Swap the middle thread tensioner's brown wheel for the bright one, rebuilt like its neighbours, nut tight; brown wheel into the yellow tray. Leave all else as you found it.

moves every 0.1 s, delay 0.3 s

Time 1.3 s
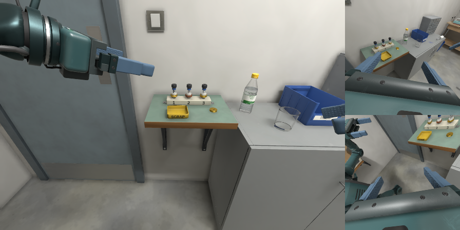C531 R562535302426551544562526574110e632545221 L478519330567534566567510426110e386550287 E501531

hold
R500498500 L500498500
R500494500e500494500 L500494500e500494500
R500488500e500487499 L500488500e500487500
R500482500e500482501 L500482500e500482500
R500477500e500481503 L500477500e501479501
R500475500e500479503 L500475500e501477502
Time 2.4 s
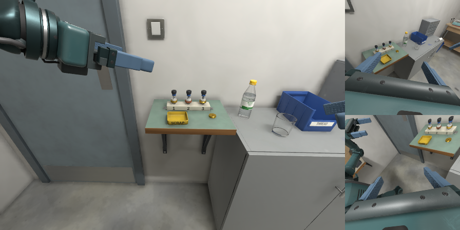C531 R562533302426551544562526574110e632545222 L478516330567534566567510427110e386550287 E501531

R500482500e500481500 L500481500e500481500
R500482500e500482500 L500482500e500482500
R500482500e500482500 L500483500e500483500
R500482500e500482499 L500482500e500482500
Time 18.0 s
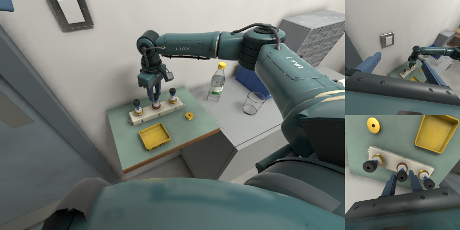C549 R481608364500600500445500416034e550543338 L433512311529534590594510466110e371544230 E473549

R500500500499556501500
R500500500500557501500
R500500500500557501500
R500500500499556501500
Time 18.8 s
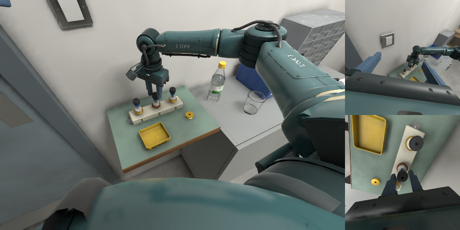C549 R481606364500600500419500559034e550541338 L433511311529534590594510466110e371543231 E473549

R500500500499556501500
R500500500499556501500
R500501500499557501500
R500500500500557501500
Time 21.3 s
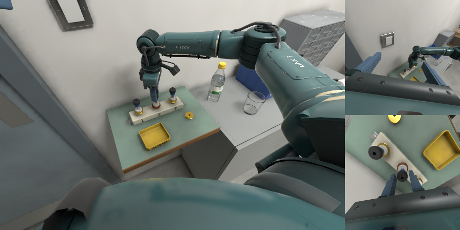C549 R481607364500600500491500400033e550542338 L433512311529534590594510466110e371543230 E473549

R499500499500478500491
R499499499500459500500
R500499499500449499500
R500499499500447499500
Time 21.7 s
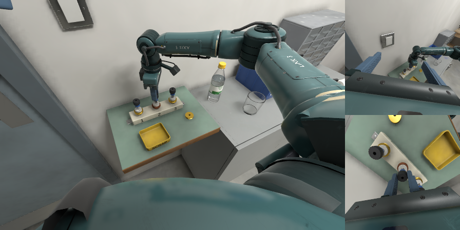C549 R481607364500600500493500400026e550542338 L433512311529534590594510466110e371544230 E473549

R499499499501446499500
R499499499501446499500
R499499499501447499500
R499499499501447499500
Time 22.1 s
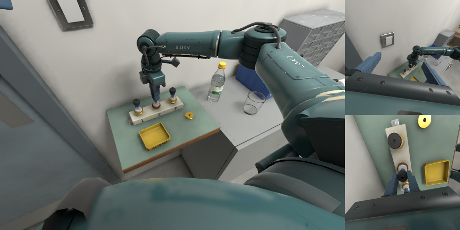C549 R481607364500600500557500418026e550542338 L433512311529534590594510466110e371543230 E473549

R499499499501447499500
R499499499500446499500
R499499499500446499500
R499499499500447499500
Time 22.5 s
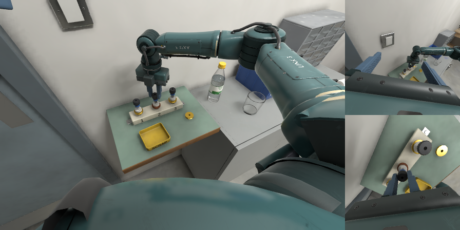C549 R481607364500600500598500482026e550542338 L433512311529534590594510466110e371544230 E473549

R499499499500447499500
R499499499501447499500
R499499499501446499500
R499499499501446499500e500497500
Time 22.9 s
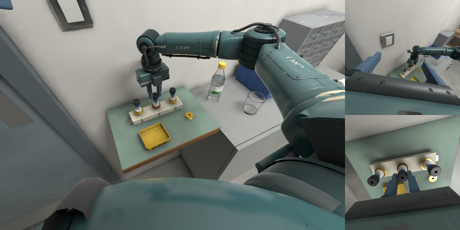C549 R481607364500600500583500556025e550543338 L433512311529534590594510466110e371544230 E473549

R499499499501447499500
R499499499501447499500
R499499499501447499500
R499499499501447499500
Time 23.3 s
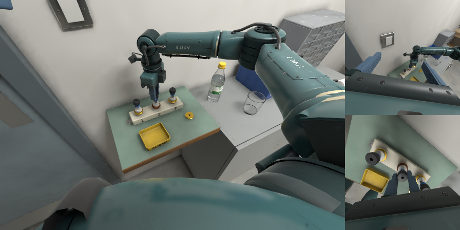C549 R481607364500600500519501598025e550542338 L433512311529534590594510466110e371543230 E473549

R499499499501446499500
R499499499501446499500
R499499499501447500500
R499499499501447500500
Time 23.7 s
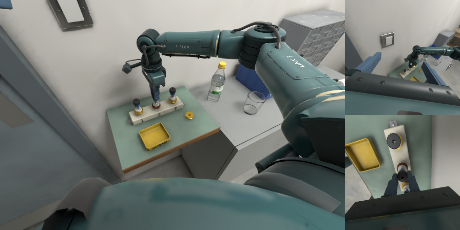C549 R481607364500600499445501583025e550542338 L433512311529534590594510466110e371543230 E473549

R499499499501447500500
R499499499501446500500
R499499499501446499500e500497500
R499499499501447499500
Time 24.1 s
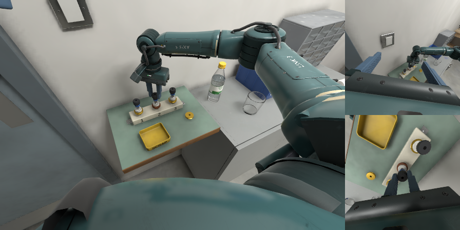C549 R481607364500600500402500520025e550542338 L433512311529534590594510466110e371543230 E473549

R499499499500447499500
R500499499500450499500
R500499499501468499500
R499499499501488499500
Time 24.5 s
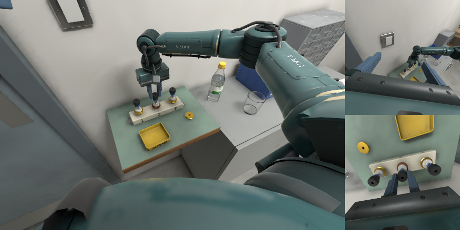C549 R481607364500600500416500445025e550542338 L433512311529534590594510466110e371543230 E473549

hold
hold
R499499499500500500510
R499499499500500500508
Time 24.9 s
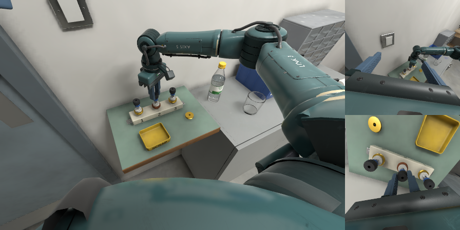C549 R481607364499600500451500413025e550542338 L433512311529534590594510466110e371543230 E473549

hold
hold
R501500501500513500500
R501500501500535500500
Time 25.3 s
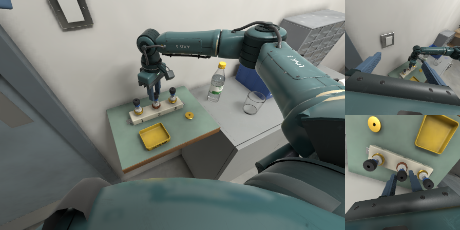C549 R480607364499600500451499413033e550542338 L433512311529534590594510466110e371543230 E473549

R500500500500550500500
R500500500499555501500e500497500
R500500500499557501500
R500500500500557501500
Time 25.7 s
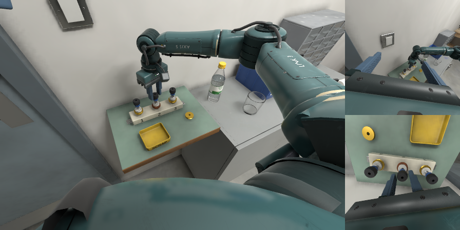C549 R481607364500600500425500434033e550542338 L433512311529534590594510466110e371543230 E473549

R500501500500557501500
R500500500500557501500
R500500500499556501500
R500500500499556501500
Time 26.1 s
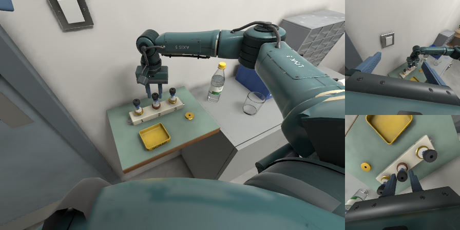C549 R481607364500600500401500510033e550542338 L433513311529534590594510466110e371544230 E473549

R500500500499557501500e501497500
R500500500500557501500
R500499500500556501500
R500500500500556501500
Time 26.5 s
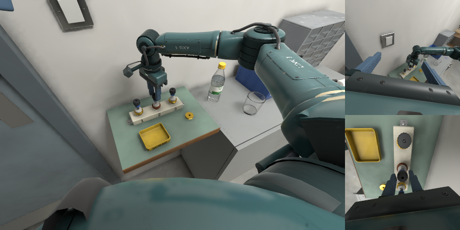C549 R481607364500600500441500581033e550543338 L433512311529534590594510466110e371544230 E473549

R500501500499557501500
R500500500499557501500
R500500500499556501500
R500500500500556501500
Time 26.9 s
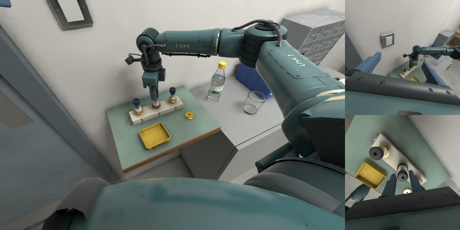C549 R481606364500600500520500598033e550541338 L433511311529534590594510466110e371543231 E473549

R500500500500557501500
R500500500499557501500e500497500
R500500500499557501500
R500499500500556500500
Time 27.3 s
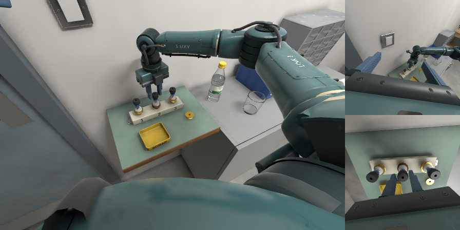C549 R481606364500600500586500551033e550542338 L433512311529534590594510466110e371543231 E473549

R500500499499556500500
R500500500499557501500
R500500500500557501500
R500500500500556501500
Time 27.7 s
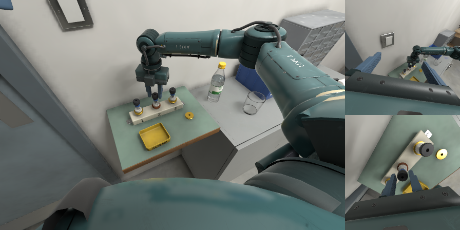C549 R481607364500600500596500471033e550542338 L433512311529534590594510466110e371544230 E473549

R500500500499556501500
R500500500499557501500e500499500
R500500500500545501500
R500500500500522500500
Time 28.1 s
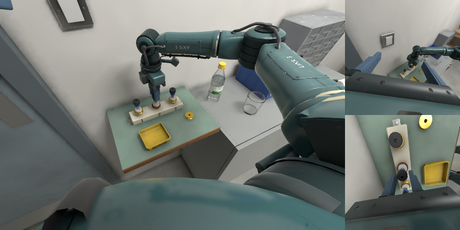C549 R481607364500600500542500409033e550542338 L433512311529534590594510466110e371544230 E473549

hold
hold
hold
R500500500500500500486
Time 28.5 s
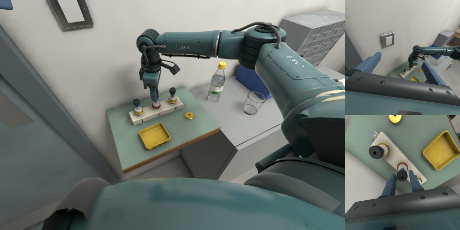C549 R481607364500600500492500400033e550542338 L433512311529534590594510466110e371544230 E473549

hold
hold
hold
R500500499500487500500
R500500499500465500491
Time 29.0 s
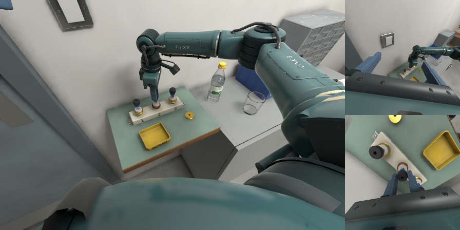C549 R481607364500600500492500400026e550542338 L433512311529534590594510466110e371544230 E473549

R500500499500449499500
R500500499501444499500
R500500499501444499500
R500500499501443499500
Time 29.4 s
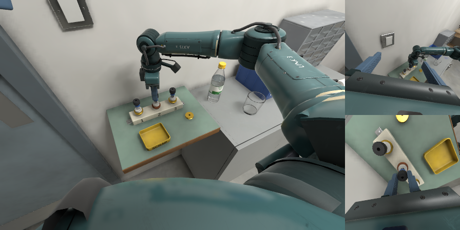C549 R481607364500600500515500401026e550542338 L433512311529534590594510466110e371544230 E473549

R500500500501443499500
R500500500501443499500
R500500500501444499500
R500500500501444499500e498496501
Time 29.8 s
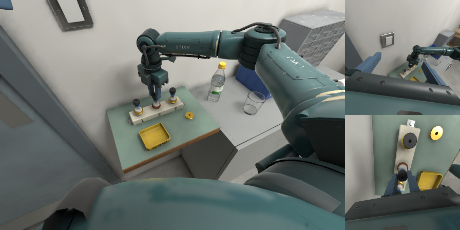C549 R481607364500600500583500445026e550543338 L433512311529534590594510466110e371544230 E473549

R499500500501443499500
R499500500501443499500
R499500500501443499500
R499500500501443499500
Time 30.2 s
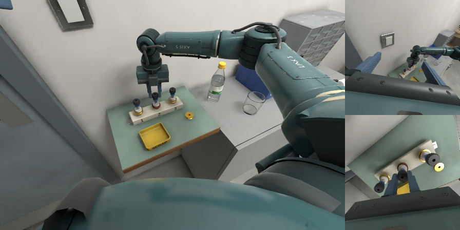C549 R481606364500600500597500524026e550542338 L433512311529534590594510466110e371543231 E473549

R499500500501443499500
R499500499501444499500
R499500499501444499500
R499500499501443499500
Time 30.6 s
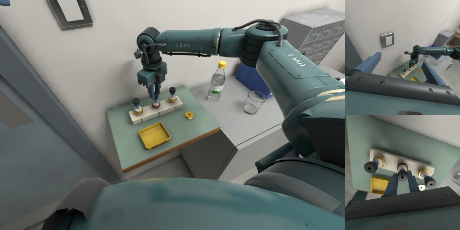C549 R481606364499600500547501588026e550541338 L433511311529534590594510466110e371543231 E473549

R499500499502443499500
R499500499502443499500
R499500499501443499500e499496500
R499500499501443499500
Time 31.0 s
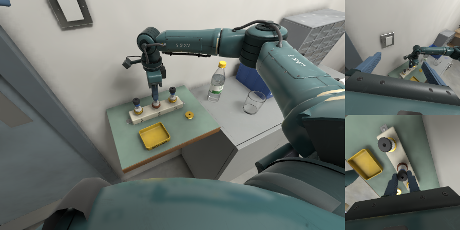C549 R481606364500600499466501594026e550541338 L433511311529534590594510466110e371543231 E473549

R499500499501443499500
R499500499501444499500
R499500499500444499500
R500500499500443499500
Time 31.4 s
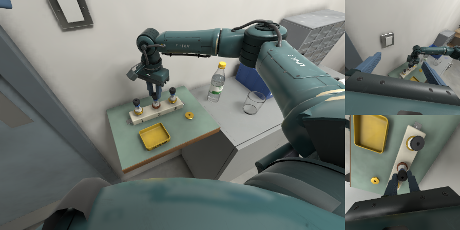C549 R481606364500600500407500538026e550541338 L433512311529534590594510466110e371543230 E473549

R500499499500443499500
R500499499501443499500
R500499499501456499500
R500500499501478499500
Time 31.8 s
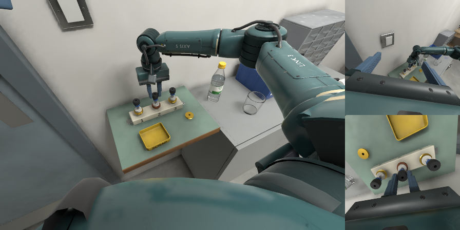C549 R481606365499600500410499457026e550541338 L433512311529534590594510466110e371543230 E473549

hold
hold
R500500499500500499510
R500500499500500499508
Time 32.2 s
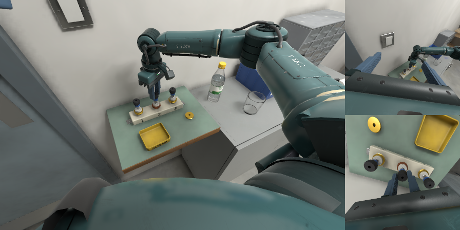C549 R481606364499600500451499413026e550542338 L433512311529534590594510466110e371543230 E473549

hold
hold
R500499501500504500500
R500499500500524500500
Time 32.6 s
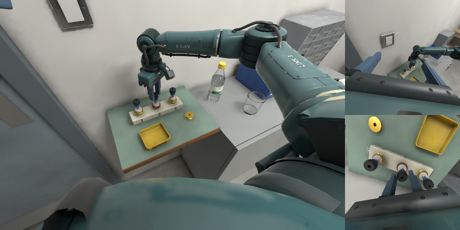C549 R481606364500600500451499413034e550542338 L433512311529534590594510466110e371543230 E473549

R499500500500545501500
R499500500500554501500
R500500500499556501500e500498500
R501500500499557501500
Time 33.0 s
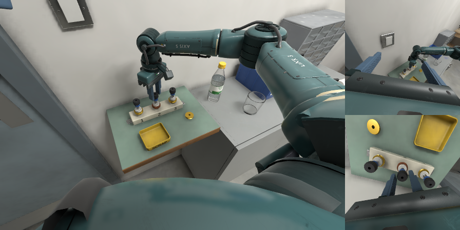C549 R481606364500600500439500420034e550542338 L433512311529534590594510466110e371543230 E473549

R500500500499557501500
R500500500500557501500
R500500500500557501500
R500500500499556501500
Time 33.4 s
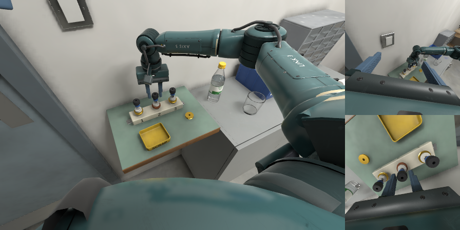C549 R481606364500600500401500490034e550542338 L433512311529534590594510466110e371544230 E473549

R500500500499556501500e500498500
R500500500500557501500
R500500500500557501500
R500500500499557501500
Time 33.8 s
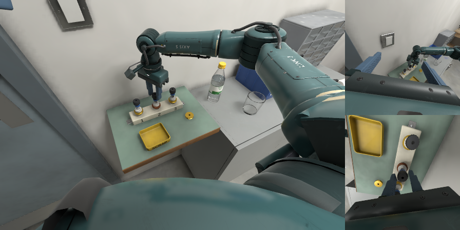C549 R481606364500600500426500567034e550542338 L433512311529534590594510466110e371544230 E473549

R500500500499557501500
R500500500500556501500
R500500500500556501500e501496500
R500500500499557501500
